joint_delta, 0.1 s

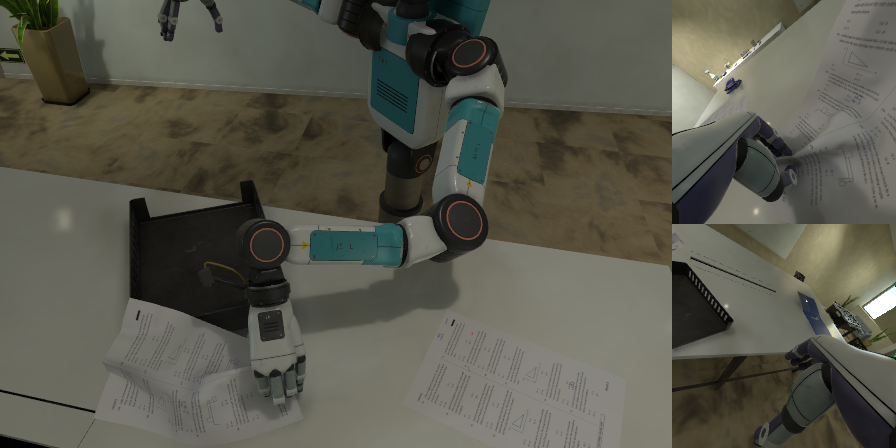R joints 110 72 -72 124 -94 94 -128, 422 -269 299, 0 0 -100, 100 0 0, 93, tips 15 -10 122, 21 103 119, 4 105 123, -13 105 119, -28 101 98. L joints 55 41 -41 76 20 -99 80, 614 420 14, 0 -1 -100, -36 -93 1, 18, tips 16 -34 119, 20 -61 122, 4 -72 122, -12 -69 120, -28 -71 108. Torso joints 496. Camera 770 831 703, -42 -63 -65, -84 54 1

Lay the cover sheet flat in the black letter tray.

R500499500499500500500500 L499499500498502502500495t500498503i500507499m500507501r500487500l501487498
